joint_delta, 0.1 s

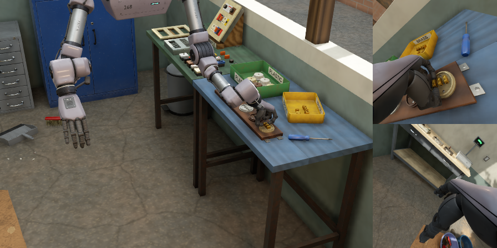R joints 25 25 93 25 -81 1, 592 -425 998, 0 0 -100, 100 0 0, 96, tips 15 -12 123, 26 105 124, 5 106 125, -16 106 122, -40 102 103. L joints 23 0 55 -36 -85 103, 508 382 786, 0 0 -100, 13 -99 0, 11, tips 15 -28 108, 22 -64 109, 5 -43 74, -11 -40 66, -27 -38 59. Torso joints 518. Base. Camera 1955 -669 1820, -78 36 -50, 42 91 0

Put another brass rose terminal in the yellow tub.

R499501501501500500500 L500500494500505503494t500496500i499505500m500500500r500500500l500500500 B500500500
